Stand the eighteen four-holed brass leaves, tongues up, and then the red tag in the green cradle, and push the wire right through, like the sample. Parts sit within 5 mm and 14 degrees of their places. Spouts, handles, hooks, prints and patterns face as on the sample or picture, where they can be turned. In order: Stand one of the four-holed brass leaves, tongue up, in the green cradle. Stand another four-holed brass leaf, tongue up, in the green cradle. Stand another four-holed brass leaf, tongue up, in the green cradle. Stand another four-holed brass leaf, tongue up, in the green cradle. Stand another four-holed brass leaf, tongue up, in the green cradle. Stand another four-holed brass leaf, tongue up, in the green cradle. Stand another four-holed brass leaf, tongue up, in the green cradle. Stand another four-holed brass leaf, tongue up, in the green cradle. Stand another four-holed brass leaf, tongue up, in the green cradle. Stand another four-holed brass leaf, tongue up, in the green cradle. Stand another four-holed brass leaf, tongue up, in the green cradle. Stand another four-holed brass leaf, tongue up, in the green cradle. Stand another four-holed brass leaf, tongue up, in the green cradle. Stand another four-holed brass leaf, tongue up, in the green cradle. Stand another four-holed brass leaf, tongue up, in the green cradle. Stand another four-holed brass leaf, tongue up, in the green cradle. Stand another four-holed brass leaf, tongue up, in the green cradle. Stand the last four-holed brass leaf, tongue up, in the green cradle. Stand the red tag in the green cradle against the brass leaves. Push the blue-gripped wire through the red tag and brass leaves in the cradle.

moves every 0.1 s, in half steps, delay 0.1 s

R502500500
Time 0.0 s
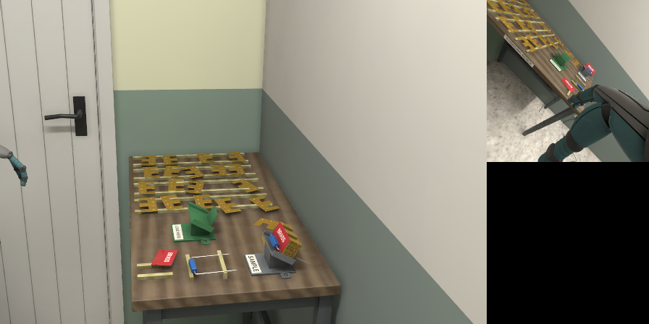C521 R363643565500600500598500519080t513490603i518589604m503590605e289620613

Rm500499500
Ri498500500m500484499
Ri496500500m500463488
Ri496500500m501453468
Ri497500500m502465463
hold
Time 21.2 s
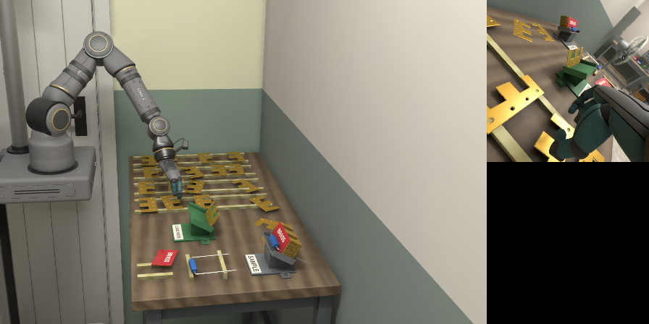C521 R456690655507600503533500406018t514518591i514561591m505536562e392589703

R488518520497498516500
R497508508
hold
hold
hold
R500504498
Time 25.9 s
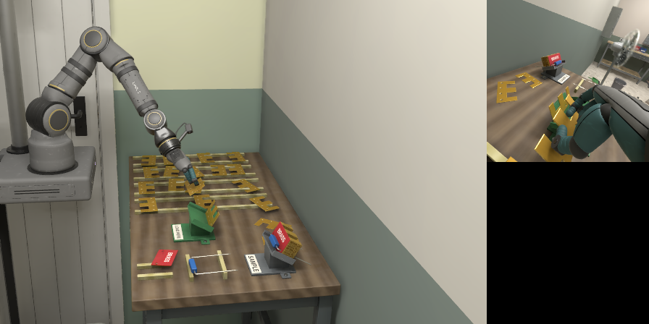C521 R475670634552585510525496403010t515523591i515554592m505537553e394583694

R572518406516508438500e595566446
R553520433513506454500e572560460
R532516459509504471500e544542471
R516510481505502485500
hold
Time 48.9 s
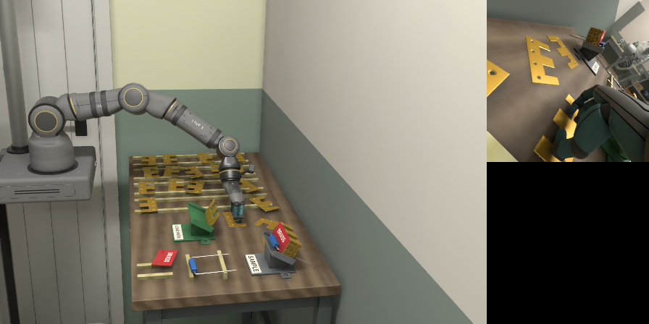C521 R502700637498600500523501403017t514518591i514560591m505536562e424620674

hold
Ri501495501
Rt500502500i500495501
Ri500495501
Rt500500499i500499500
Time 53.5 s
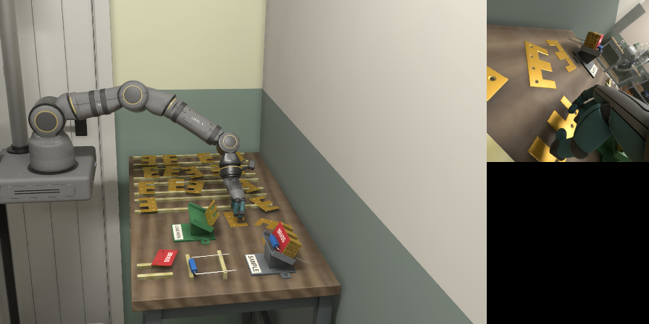C521 R503698637497600500525501403017t514518591i514561591m506536563e424618674

R500518500
hold
R500506500
hold
Rt500504500i500497501
Rt500505500i500496501
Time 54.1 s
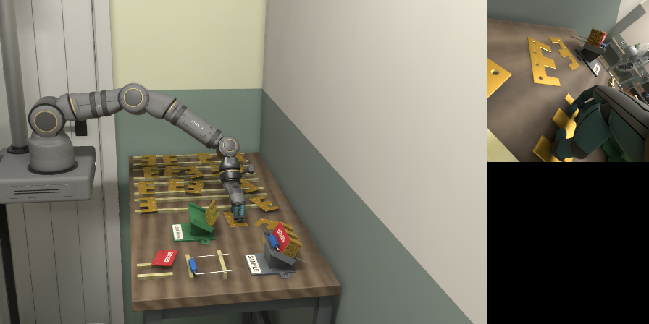C521 R503700637498600500525501403017t514518590i514560591m506536563e424620674

hold
Ri500496501
Rt501502500i501496501
hold
Rt501502500i500498501
Rt500500499i500499500m500500499
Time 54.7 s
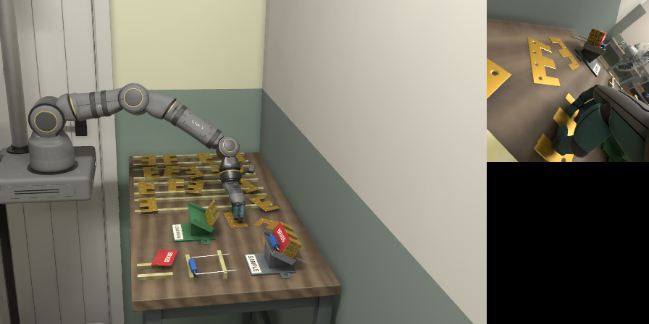C521 R503700637498600500525501403009t514523591i515555591m506536562e424620674

Rt500502499i500497499m500500497
hold
R500504502t500503499i500496500m500500497
R500500502m500500497
R500494502
R500486502m500500497
R500478500
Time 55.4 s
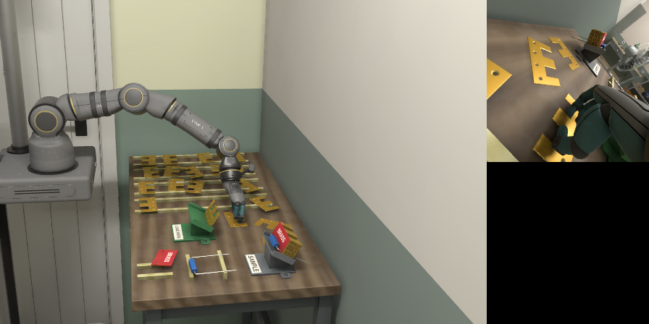C521 R503700637497600500525501403009t514523591i515554592m506537557e424620674

R498474500
R498474500i501496498m500501498
R498480500t501505499i501495498
R500486498
Rt500499501i500501501m500499504
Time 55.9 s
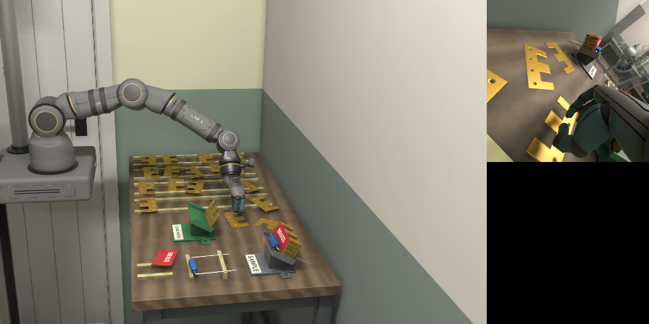C521 R503695638497600500525501403004t515527590i515550590m506538554e424616674

Rt500502501i500497502m500499508
R500498500
Rt500504500i500496500
Rt500504500i501495500
Rt500504500i501495500
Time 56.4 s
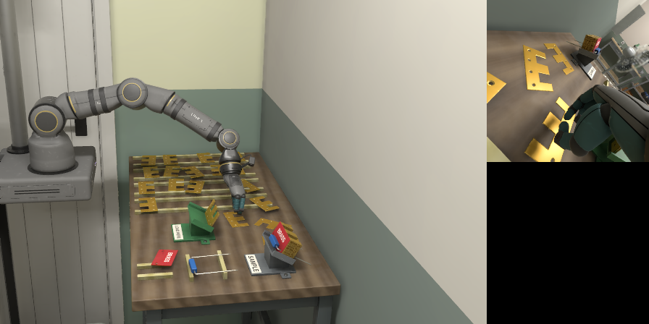C521 R503694637497600500525501403000t515530591i515547592m506536562e424616674

Rt500504500
Rt500504500i500498499
Rt500504500
Rt500501499i500498499
Rt500502498i500497498m500500498
Rm500500497
Ri501497498
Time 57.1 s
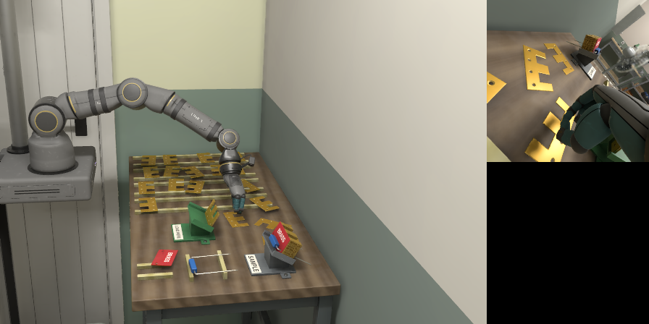C521 R503694637497600500525501403000t515533591i516543592m506537562e424616674

Rm500500498
Rm500500498
Rt500501499i500498499
Rt500497500i499503500m500500501
Rt499490501i498512501m500500503
Rt500487500i498517500m500500502
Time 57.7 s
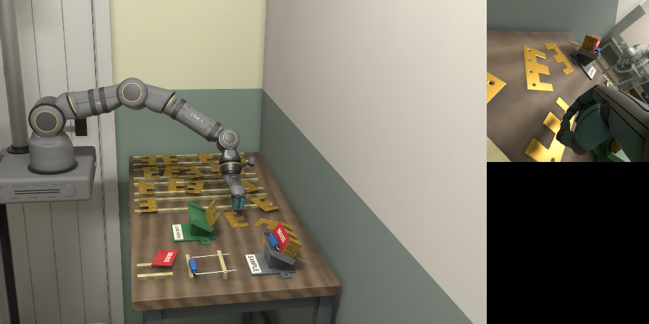C521 R503694637497600500525501403000t514532590i516544591m506537559e424616674

Rt499488501i498514500m500500502
Rt500492501m499500502
Rt500497500
Rm500500501
hold
R500504500500498500500
R502508498500496500500
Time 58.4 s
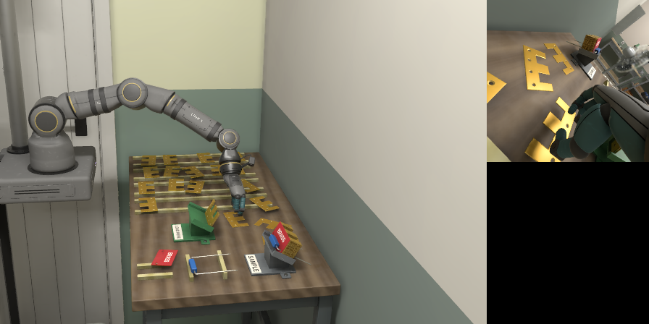C521 R503694637497600500525501403017t514519591i514560592m505537562e424616674

R502514498500494500500
R502518498500494500500
R502522500500494500500
R502522500500494500500
R502518500
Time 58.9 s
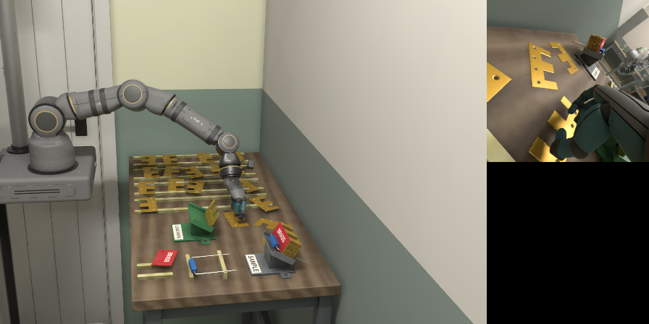C521 R503697637497600500529501404017t514519591i514560592m505537562e424617674

R500512498
R500506498
hold
Rt500501500
R500502500t501505500i501496501
hold
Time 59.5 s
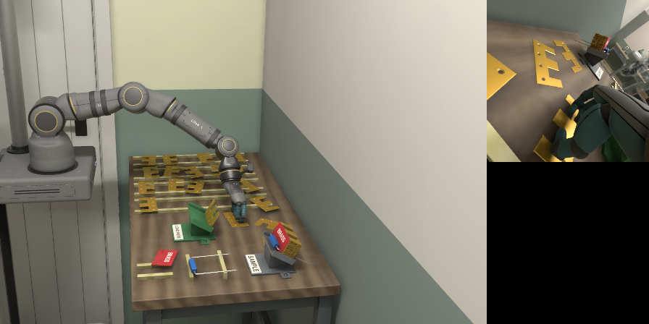C521 R503700637497600500530501405017t514519591i514560591m505537562e424619674

Ri500495501
Rt500502500i500495500
Rt500502500i500495500
Rt500499500i500499500
Rt500500498i501498499m500500499
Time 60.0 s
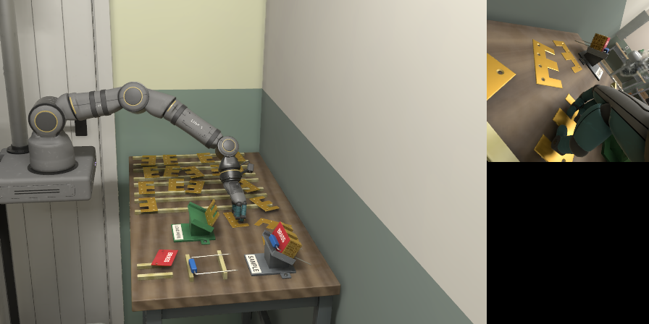C521 R504700637497600500530501405010t515523591i515554592m505537562e424619674

Rt500502498i501497498m500500497
R500500500i500497499
R500494500t500504499i500496500m500500497
R500488500m500500497
R500480500i501496499
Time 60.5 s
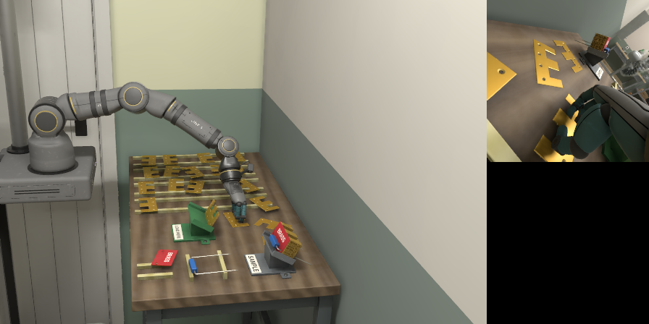C521 R504700637497600500530501405010t515523591i515554591m505537559e424619674

R500476500m500500497
R500474500
R498476500t500504498i500495498
R498480500m500501499
R498488498t500502499i500497499m500501499
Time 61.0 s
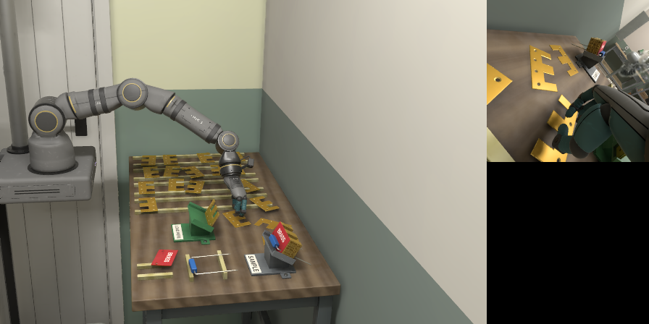C521 R504695638497600500530501405005t515525590i515551591m506537555e423616674

Rt500500501i500499501m500500508
Rt500502502i500497502m500499508
Rt500503501i500497501
Rt500504500i501495500
R500500500t500505500i501495499
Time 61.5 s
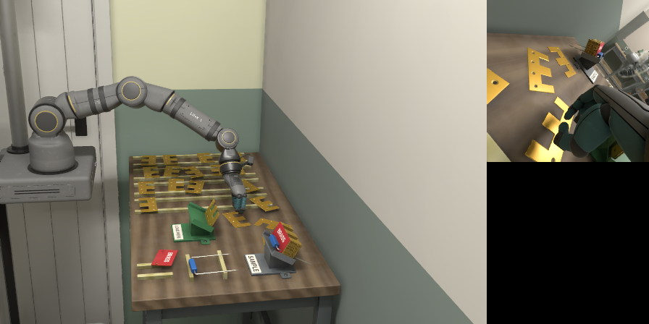C521 R503694637497600500530501405001t515528590i515547592m506536562e423615674

hold
Rt500504500i500498500
Rt500504500
Rt500504500
Rt500501499i500498499
Rt501502498i501497498m500500498
Rm500500497
hold
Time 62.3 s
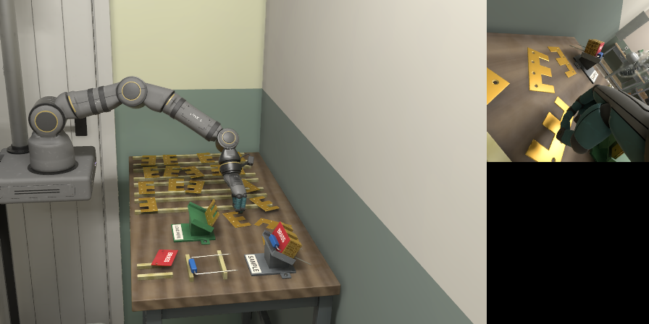C521 R503694637497600500530501405000t515534591i516543592m506536562e423615674

Rt500502499m500500497
hold
Rt500498500i500501500m500500499
Rt500491501i499510501m500500502
Rt499487501i498517500m500500504
Rt499487500i497515500
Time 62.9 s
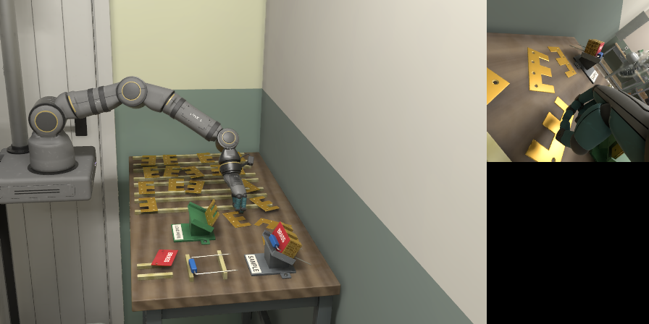C521 R503694637497600500530501405000t515531591i517545592m506536558e423615674

hold
hold
hold
hold
R500502498500498500500
R500508498500494500500
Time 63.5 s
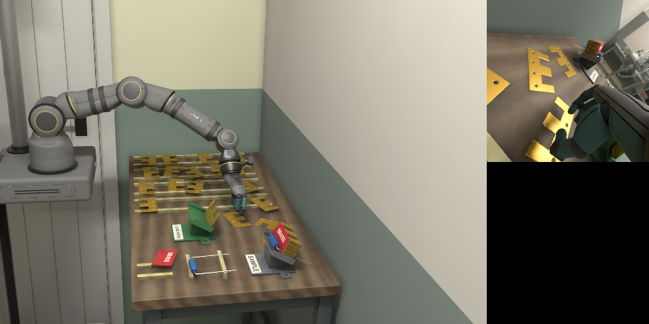C521 R503694637497600500530501405017t514518590i514560592m506536562e423615674

R500516498500490500500
R500522498500486500500
R500526498500486500500
R500526498500488500500
R500522500
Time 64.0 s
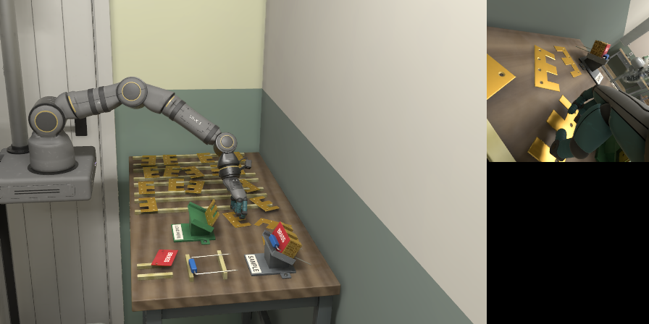C521 R503697637497600500537501407017t514518591i514560592m506536562e423615674

R500516500
R500510500
hold
Ri500501501
Rt500502500i500499501
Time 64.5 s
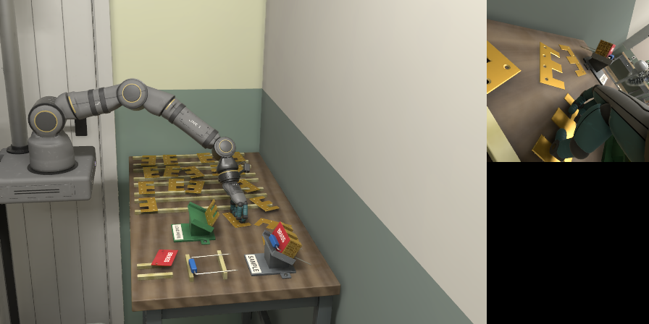C521 R504700637497600499540500408017t514518590i514560591m506536562e424617674

Rt501505500i501496501
hold
Ri500496501
Rt500502500i500496501
Rt500502500i500496501
Rt500502500i500496501
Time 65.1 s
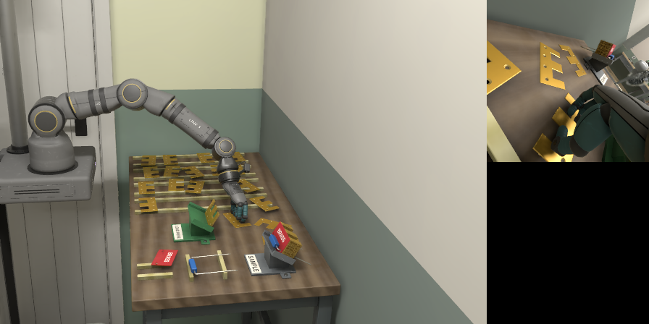C521 R504700637498600500540501408010t514523590i515555591m506536562e424617674

Rt500500499i500499500
Rt500502499i500498499m500500498
Rm500500497
Rt500503499i500497500
R498502500m500500497
R498498500
R498490500m500500497
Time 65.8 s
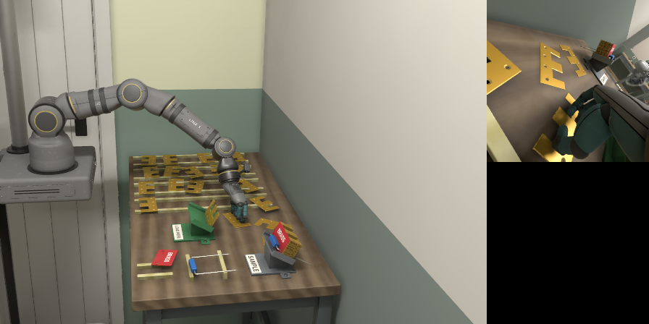C521 R504700637497600500540501408010t514523590i515555591m506537558e424617674

R500482500
R500474500t501503499i501495499m500500498
R500474500
R500476500
R500482500t500504499m500501499
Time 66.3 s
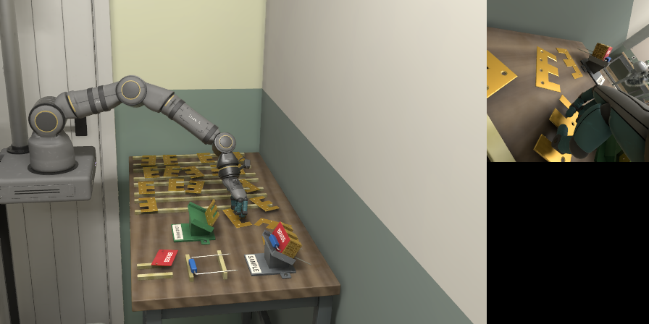C521 R504696637497600500540501408006t515525590i515551591m506537555e423614674

Ri500498499
Rt500502501i500497501m500500507
Rt500502501
Rt499503501i500497502
Rt500504500i501496500
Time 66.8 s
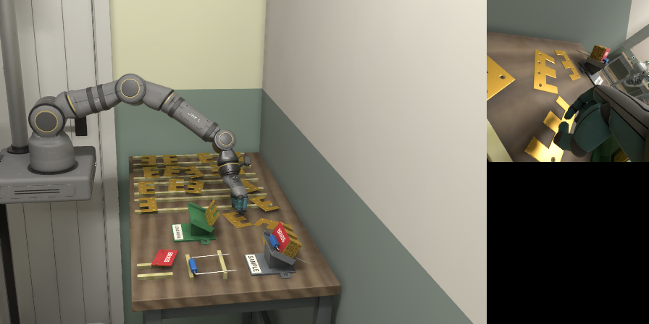C521 R504694637497600500540501408001t515528590i515547591m506536561e423613674

Rt500504500i501495500
Rt500504500
Rt500504500
Rt500504500
Rt500500499i500498499
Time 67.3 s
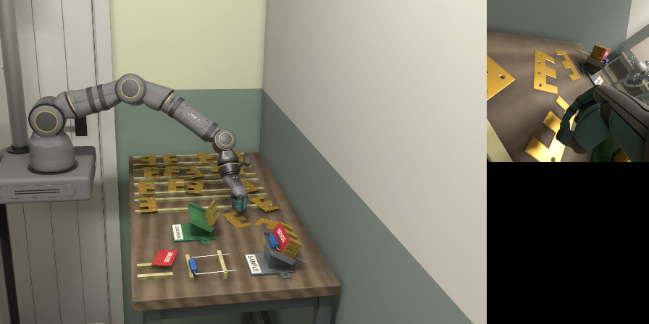C521 R504694637497600500540501408000t515534591i516543592m506537562e423613674

Rt500502498i500497498m500500499
Rm500500497
hold
Rm500500497
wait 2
Rt500496501i499504500m500500501
Rt499489501i498513500m500499503
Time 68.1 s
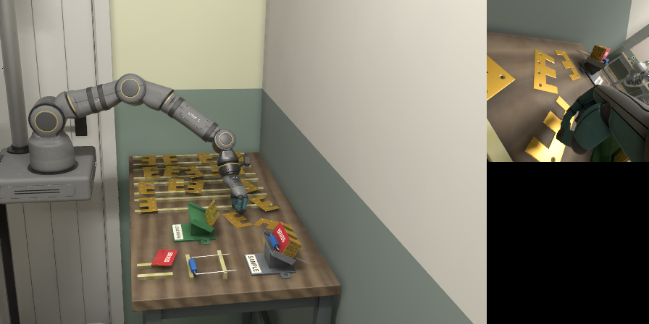C521 R504694637497600500540501408000t514533590i516542592m506537558e423613674

Rt500486500i498517500m499500504
Rt500488500m499500503
Ri499507500
Rm500500501
Rt500499500
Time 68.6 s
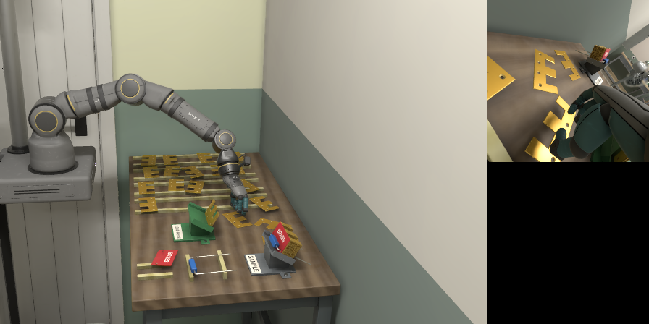C521 R504694637497600500540501408017t514518591i514560592m505536562e423613674

hold
R500504500500498500500
R502508498500496500500
R502516498500494500500
R504520499500492500500
R502522498500492500500
R502522498
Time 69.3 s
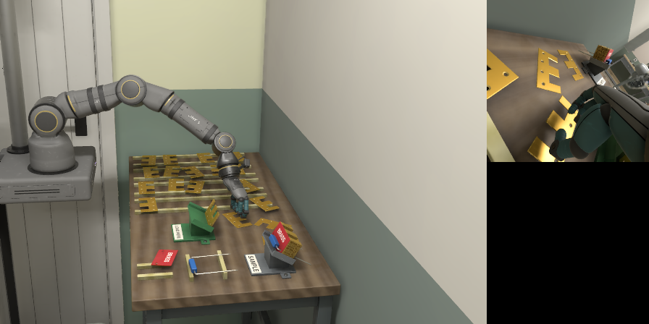C521 R504697637497600500543501410018t514518591i514560592m505536562e423614674

R500518498
R500512500
R500506500
hold
Ri500501501
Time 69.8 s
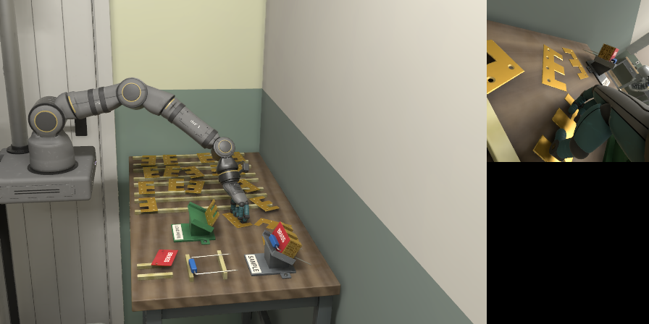C521 R504700637497600499545501411018t514518591i514560591m505536562e423616674

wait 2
Rt500504500i500497501
Rt500505500i500496501
hold
Rt500503500i500495501
hold
Rt500502500i500495501
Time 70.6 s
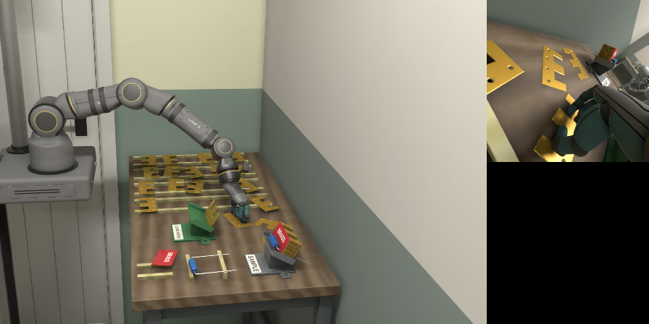C521 R504700637498600499545500411010t514523591i514555591m505536562e424616674

Rt500502500i500497501
Rt500500499i500498499
Rt501502498i501496498m500500498
Rt501505497i501495497m500500497
Ri501495498
Rt500506498i501493498m500500497
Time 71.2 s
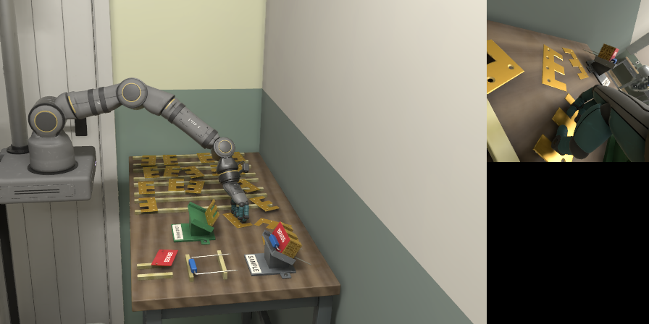C521 R504700637497600499545501411010t515523590i515554591m505537560e424616674

hold
Rm500500497
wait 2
R500502500m500500498
R500498500
R500494500
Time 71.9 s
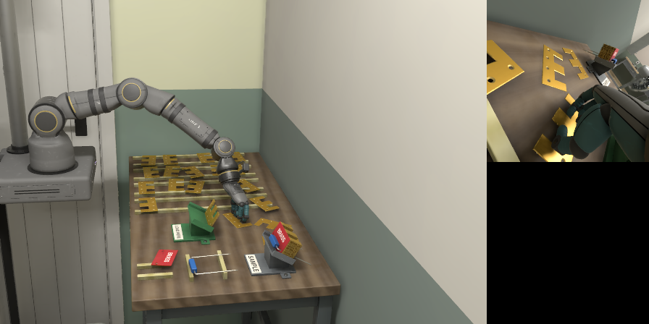C521 R504700637497600500545501411009t515523591i515554591m505537555e424616674

R500488502m500501498
R500482500
R500478500
R498478498
R498478500
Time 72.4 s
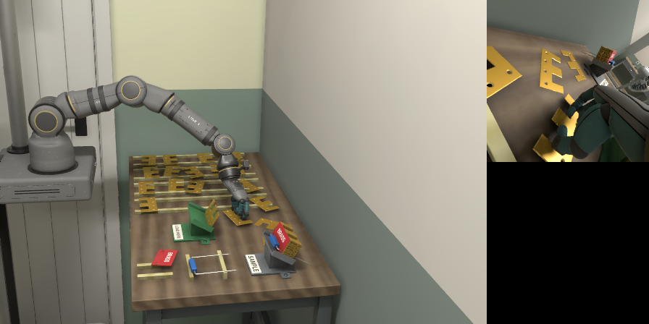C521 R504697637497600500545501411010t515523591i515554592m505538553e423614674

R498482500
R500486500
hold
hold
hold
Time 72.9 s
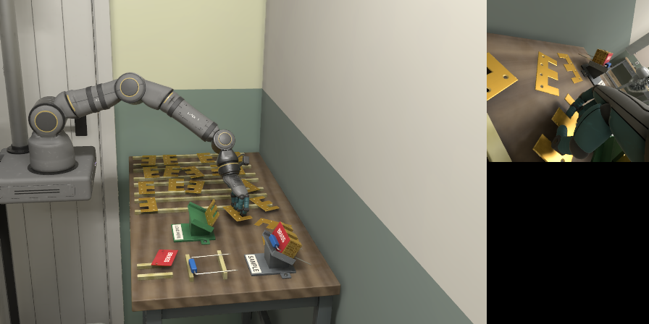C521 R504694637497600500545501411010t515523591i515554592m505538553e422612674

R500496498
R499492496501500496500
R498482489502502490500
R495470481503504482500
R491450470507508473500
R487432459509510463500
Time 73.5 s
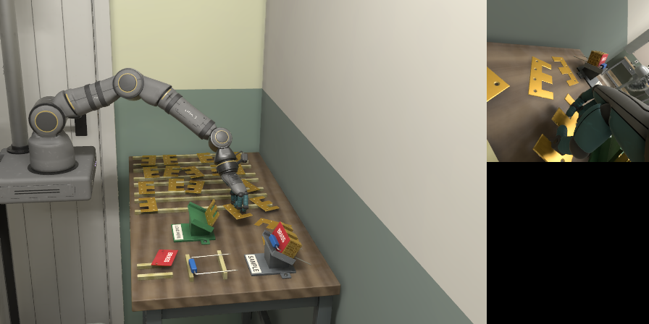C521 R504691635504600501544499410010t515523591i515554592m505538553e421609674

R482416454511514453500
R476410451512514447500
R472418452514516446500
R470432456516514446500
R468452464518514448500
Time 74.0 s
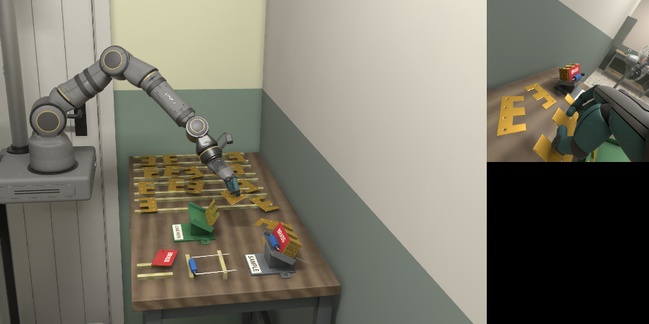C521 R501673625541591507533493406010t514523591i515554592m505538553e412594676

R465468467517512450500
R462482473517512454500
R462494475516510456500
R463510481515508460500
R466526484515506464500
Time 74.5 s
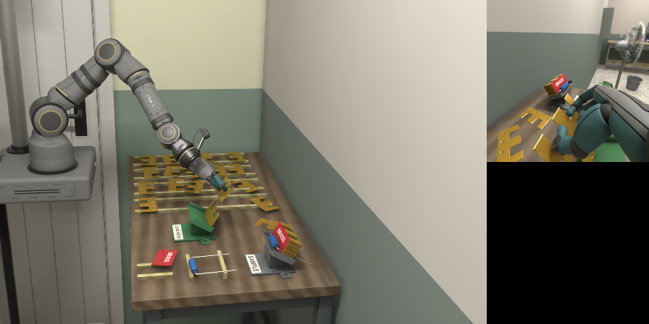C521 R494667619571569513522496403010t514523591i515554592m505538553e408590681

R472534487511506472500e523530508
R479532492508504479500
R487522495505502487500
R492514499
hold
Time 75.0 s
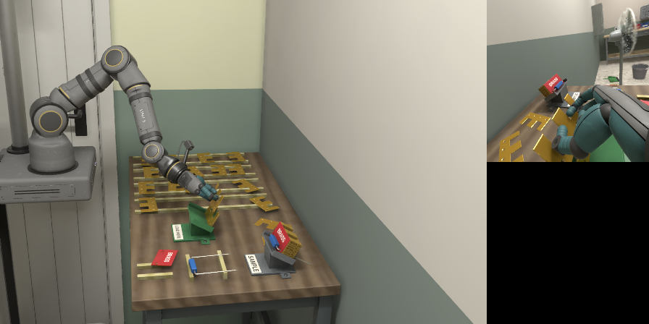C521 R489672617583554515518499402010t514523591i515554592m505538553e412595682

hold
R500500500
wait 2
R498506498500502500500
R496512497
R494524499502502502500
R492532499
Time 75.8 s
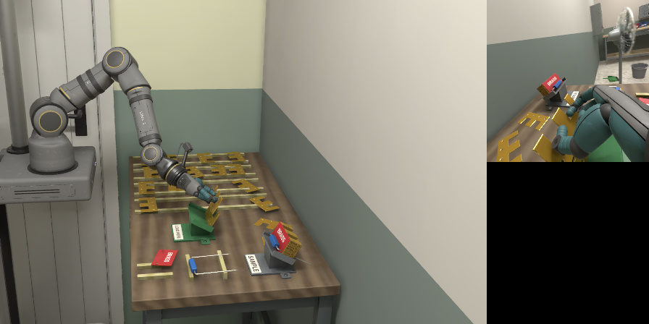C521 R488674617583553515518500402010t514523591i515554592m505538553e413596682

R490538498
R491538496
R492532497
R494524499
R494516499
